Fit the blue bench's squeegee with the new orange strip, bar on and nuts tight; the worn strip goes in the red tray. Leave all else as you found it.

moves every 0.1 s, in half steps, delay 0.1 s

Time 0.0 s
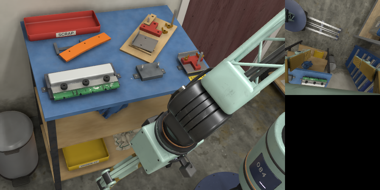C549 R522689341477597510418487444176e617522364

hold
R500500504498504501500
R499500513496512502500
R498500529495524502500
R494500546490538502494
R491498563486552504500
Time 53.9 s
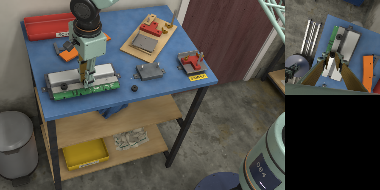C549 R481729451500600499433501575023e562562426

R500500500503416501500
R500500500501416502500
R500500500500416500500
R500500500501416502500
R500500500501416502500
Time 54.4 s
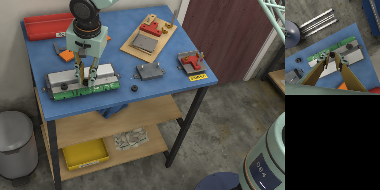C549 R481729451500600500400500507023e562562426

R500500500501418502500
R500500500501418502500
R500500500501416502500
R500500500501418502500
R500500500501426502500
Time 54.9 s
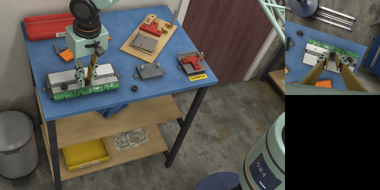C549 R481729451500600500423500436023e562562426

R500500500500436500511
R500500500500456500500
R500500500501478502500
R500500500501500502500
R500500500500520500500
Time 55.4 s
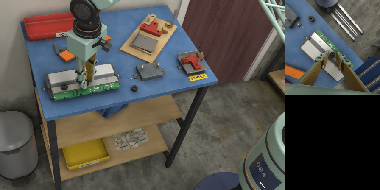C549 R481729451500600501448500415034e563562426

R500500500500542500500
R500500500500560500500
R500500500500574500500
R500500500500582500500
R500500500500584500500
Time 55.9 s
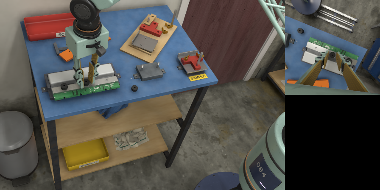C549 R481729451500600500410500455034e563562426

R500500500500584500500
R500500500500584500500
R500500500500582500500
R500500500500582500500
R500502500500584500500
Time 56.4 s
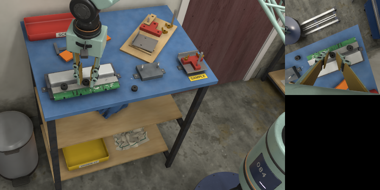C549 R481729451500600500405500530034e562562426

R500500500500584500500
R500498500501584502500
R500500500500584500500
R500500500500584500500
R500500500500582500500
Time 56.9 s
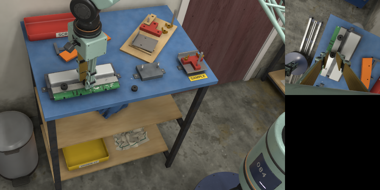C549 R481729451500600500453500588034e562562426

R500500500500582500500
R500500500500584500500
R500502500500584500500
R500500500500582500500
R500500500500584500500
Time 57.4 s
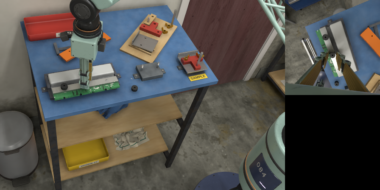C549 R481729451500600500527500596034e562562426

R500500500500584500500
R500498500500584500500
R500500500500582500500
R500500500500582500500
R500500500500584500500
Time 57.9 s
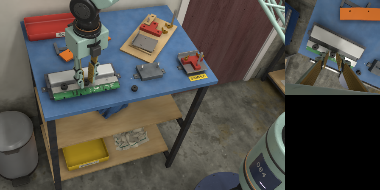C549 R481729451500600500586500550034e562562426

R500500500500584500500
R500500500500584500500
R500500500500584500500
R500500500500582500500
R500500500500582500500
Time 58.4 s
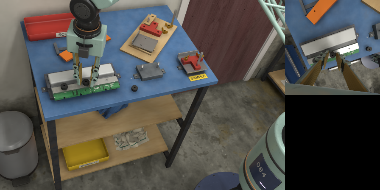C549 R481729451500600500597500476034e563562426

R500500500500584500500
R500500500500584500500
R500500500500584500500
R500500500500582500500
R500500500500582500500
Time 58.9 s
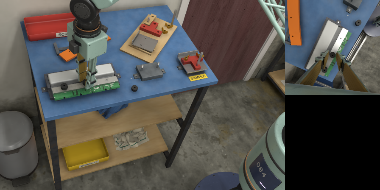C549 R481729451500600500553499415034e563562426

R500500500500580500500
R500500500500574500500
R500500500500560500485
R500500500502540499500
R500500500502520499500
